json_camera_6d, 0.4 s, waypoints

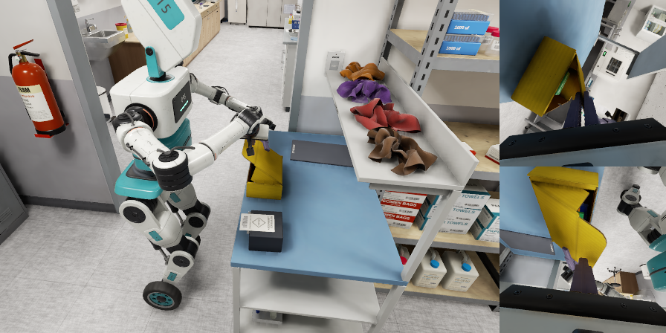R 9 -99 1168, 6 16 98, -99 -8 7, 0. L 67 -72 1261, 14 72 -68, 59 -61 -53, 7. Base. Camera 1621, 2 -81 -58
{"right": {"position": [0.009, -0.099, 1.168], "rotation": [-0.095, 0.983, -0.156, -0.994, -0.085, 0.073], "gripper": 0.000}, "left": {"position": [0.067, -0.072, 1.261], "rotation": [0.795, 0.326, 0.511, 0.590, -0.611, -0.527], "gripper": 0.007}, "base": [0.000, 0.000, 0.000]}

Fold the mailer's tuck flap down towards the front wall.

{"right": {"position": [-0.020, -0.063, 1.197], "rotation": [-0.095, 0.983, -0.155, -0.994, -0.085, 0.074], "gripper": 0.000}, "left": {"position": [0.067, -0.072, 1.262], "rotation": [0.793, 0.331, 0.511, 0.593, -0.612, -0.523], "gripper": 0.000}, "base": [0.000, 0.000, 0.000]}
